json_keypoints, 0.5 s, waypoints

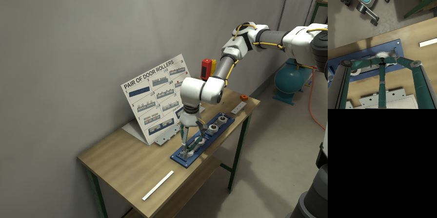R 405 -287 48, 0 0 -100, 100 7 0, 10, tips 0 -10 199, 10 6 199, -11 6 199. Base. Camera 480 452 801, 3 -80 -60, -100 -3 -1
{"arm": {"points": [404.6, -287.6, 167.8, 389.9, -288.4, 47.8, 419.4, -286.3, 47.8], "thumb": [0.0, -10.5, 199.2], "index": [9.6, 5.8, 199.4], "middle": [-10.5, 5.7, 199.3]}, "base": [0.0, 0.0, 0.000]}

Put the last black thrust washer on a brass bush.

{"arm": {"points": [404.7, -286.6, 167.5, 384.1, -288.1, 47.5, 425.6, -285.5, 47.6], "thumb": [0.0, -17.7, 199.1], "index": [14.3, 8.2, 199.4], "middle": [-14.1, 8.2, 199.3]}, "base": [-0.4, 0.1, -0.001]}
